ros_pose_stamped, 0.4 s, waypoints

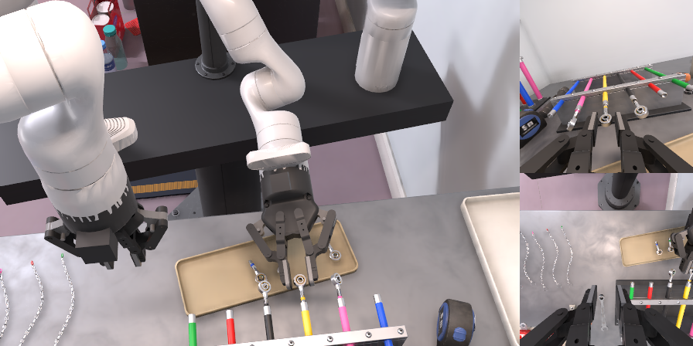R 505 -200 1016, -1 0 -100, 12 99 0, 27. L 523 19 896, 98 -12 -14, -15 -97 -19, 25. Camera 836 -104 1609, -56 13 -82, 23 97 -1
right_pose: {position: {x: 0.5054, y: -0.1995, z: 1.0160}, orientation: {x: -0.062, y: -0.998, z: -0.002, w: 0.003}}
right_gripper: {position: 0.0269}
left_pose: {position: {x: 0.5227, y: 0.0194, z: 0.8963}, orientation: {x: -0.746, y: 0.120, z: -0.654, w: 0.023}}
left_gripper: {position: 0.0246}

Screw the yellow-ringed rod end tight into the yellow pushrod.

right_pose: {position: {x: 0.5049, y: -0.1986, z: 1.0157}, orientation: {x: -0.062, y: -0.998, z: -0.002, w: 0.004}}
left_pose: {position: {x: 0.5227, y: 0.0200, z: 0.8964}, orientation: {x: -0.755, y: -0.071, z: -0.636, w: -0.143}}
